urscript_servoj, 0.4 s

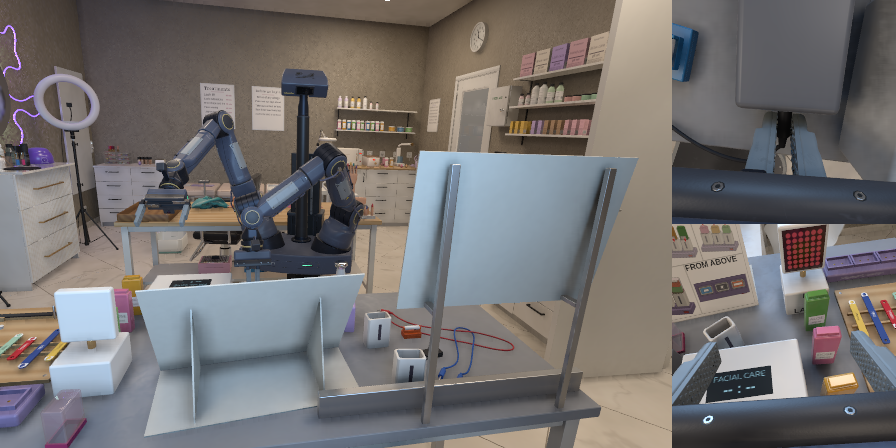R joints -15 7 -33 110 65 19 86, 551 -314 272, 83 18 -52, 20 -98 0, 110. L joints -27 57 15 87 129 -54 88, 486 -64 56, 21 7 -98, 31 -95 0, 11. Torso joints 480. Base. Camera 1537 260 545, -97 -7 -25, -8 100 4
servoj([-0.2538, 0.1240, -0.5793, 1.9160, 1.1326, 0.3232, 1.5058]) # right
rq_move(0) # right
servoj([-0.4626, 0.9891, 0.2583, 1.5141, 2.2577, -0.9485, 1.5353]) # left
rq_move(229) # left
set_torso([0.480])
set_base([0.000, 0.000, 0.0000])

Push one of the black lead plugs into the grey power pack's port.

servoj([-0.2539, 0.1247, -0.5794, 1.9152, 1.1320, 0.3232, 1.5068]) # right
servoj([-0.4676, 0.9897, 0.2491, 1.5161, 2.2435, -0.9405, 1.5481]) # left
rq_move(255) # left
set_base([0.000, 0.000, 0.0002])
